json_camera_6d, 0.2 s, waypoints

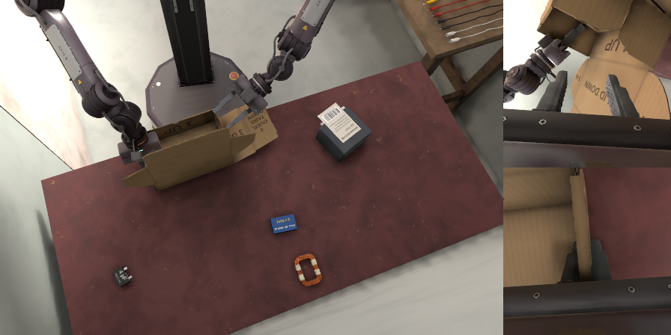R -302 9 1193, 12 67 74, -93 33 -16, 9. L -79 -143 1137, -76 64 13, 65 75 10, 47. Base. Camera 1975, 3 -35 -94
{"right": {"position": [-0.302, 0.009, 1.193], "rotation": [0.350, 0.665, -0.659, -0.929, 0.335, -0.156], "gripper": 0.009}, "left": {"position": [-0.079, -0.143, 1.137], "rotation": [0.035, -0.164, 0.986, 0.653, 0.751, 0.102], "gripper": 0.047}, "base": [0.000, 0.000, 0.000]}

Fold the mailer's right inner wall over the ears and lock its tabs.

{"right": {"position": [-0.302, 0.011, 1.199], "rotation": [0.349, 0.659, -0.666, -0.930, 0.333, -0.158], "gripper": 0.000}, "left": {"position": [-0.068, -0.169, 1.126], "rotation": [-0.173, -0.468, 0.866, 0.644, 0.612, 0.459], "gripper": 0.044}, "base": [0.000, 0.000, -0.001]}
